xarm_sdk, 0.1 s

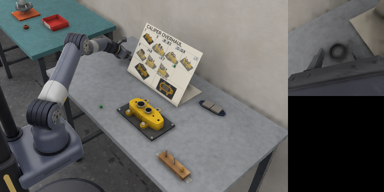R 762 324 27, 78 -13 -61, -18 -98 -2, 67. Base. Camera -194 -954 1043, 49 59 -64, 77 -63 0
arm.set_servo_cartesian([761.6, 324.1, 27.1, -178.3, -52.6, -11.5])
arm.set_gripper_position(520)
base.move(0.0, 0.0, 0.0)

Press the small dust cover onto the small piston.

arm.set_servo_cartesian([763.4, 323.7, 18.3, -178.2, -52.7, -11.6])
base.move(-0.1, 0.0, 0.0)
